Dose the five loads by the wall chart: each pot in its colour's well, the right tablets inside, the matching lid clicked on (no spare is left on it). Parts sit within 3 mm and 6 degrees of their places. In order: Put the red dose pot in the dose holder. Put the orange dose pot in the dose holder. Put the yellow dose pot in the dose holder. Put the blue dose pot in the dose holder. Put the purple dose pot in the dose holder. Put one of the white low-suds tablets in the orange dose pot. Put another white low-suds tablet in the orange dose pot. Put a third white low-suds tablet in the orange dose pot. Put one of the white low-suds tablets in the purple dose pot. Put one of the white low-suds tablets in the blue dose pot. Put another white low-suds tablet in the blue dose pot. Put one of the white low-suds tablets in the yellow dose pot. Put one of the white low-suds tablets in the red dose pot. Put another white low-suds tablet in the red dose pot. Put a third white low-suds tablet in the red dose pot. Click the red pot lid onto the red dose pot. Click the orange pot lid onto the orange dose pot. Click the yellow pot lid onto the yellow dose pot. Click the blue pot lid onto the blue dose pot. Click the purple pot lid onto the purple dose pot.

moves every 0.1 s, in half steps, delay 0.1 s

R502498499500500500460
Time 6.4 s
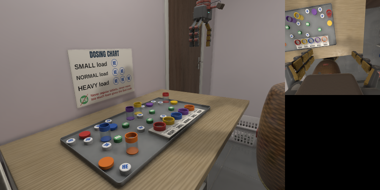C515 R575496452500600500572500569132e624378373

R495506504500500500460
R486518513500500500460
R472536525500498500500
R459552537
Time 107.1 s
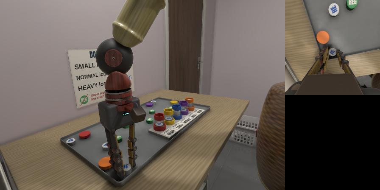C515 R485571338500600500578500563031e553422345

hold
hold
R506478504
R510460513500498500500
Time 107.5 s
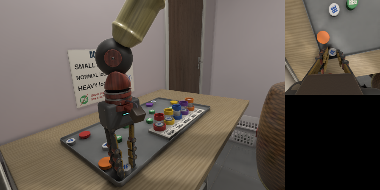C515 R485571338500600500578500563031e553422345

R520446537500494500500
R535446561500488500500
R545450579500486500500
R548454586500484500500
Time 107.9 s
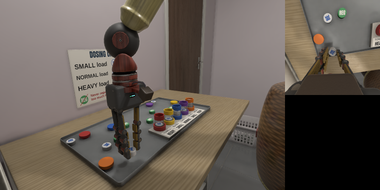C515 R490561347499600500574500567031e559414349

R549460588501484497500
R549464590501484497500
R549468590502482499500
R550470592502482499500
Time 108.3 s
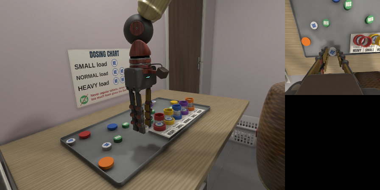C515 R500553366500600499566501575031e568406358

R551474593502482499500
R550480592502484499500
R543486580502486499500
R536494563502488499500
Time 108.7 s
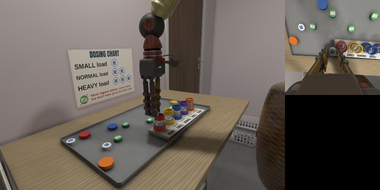C515 R510549384499600499556501583031e576401367

R524500542502492499500
R517506523502496499500
R508504509502498499500
hold
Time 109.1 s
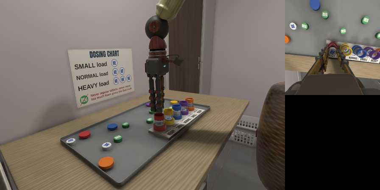C515 R514550392500600500552500585031e579400371

hold
R504504500
R506514499
R504518500
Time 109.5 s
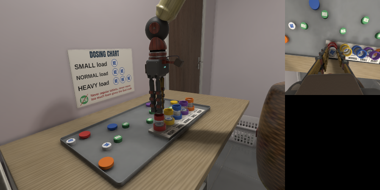C515 R514551392500600500552500585031e578400372

R502514499500500500513
R502506499
hold
hold
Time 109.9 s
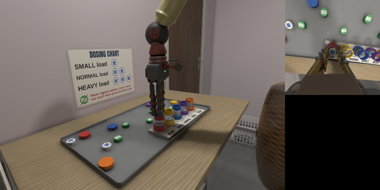C515 R514554392500600500552499585031e576402372

hold
hold
hold
hold
hold
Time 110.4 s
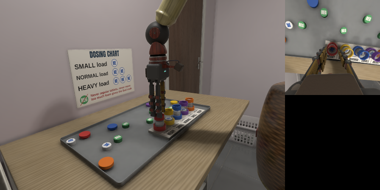C515 R514554392500600500552499585044e576402372

R493484494500496500500
R478474485500490500500
R449476472501482502500
R426492460500474500500
R411506451500468500500
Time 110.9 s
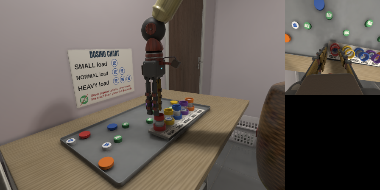C515 R509551390500600501546499589044e575402370

R407514451498464501500
R411518449498464501500
R411520451499466503500
R413524450499466503500
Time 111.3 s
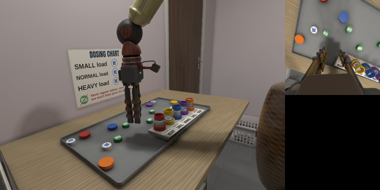C515 R490554379501600500523499597044e563410366

R417528453499468503500
R428530459499472503500
R442528466499478503500
R463522479499486503500
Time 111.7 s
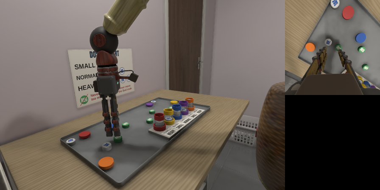C515 R472560370501600500501500600044e551422361

R483514490499492503500
R497506497
hold
hold
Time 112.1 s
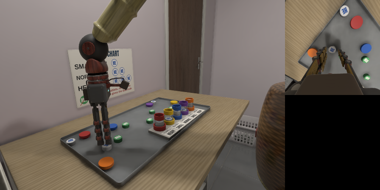C515 R466564367501600500493500600044e547427360

hold
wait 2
R501496502
hold
hold
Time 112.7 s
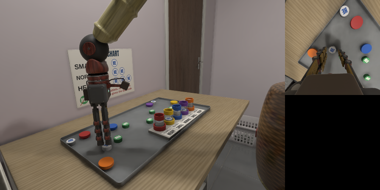C515 R466564367500600500493500600044e547427360

hold
R503508497
R505520496
R506526498
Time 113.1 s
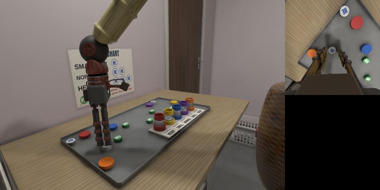C515 R466566367500600500493500600044e547428360

R504522498500500500483
R504514500
R504506500
R503498501501500502500
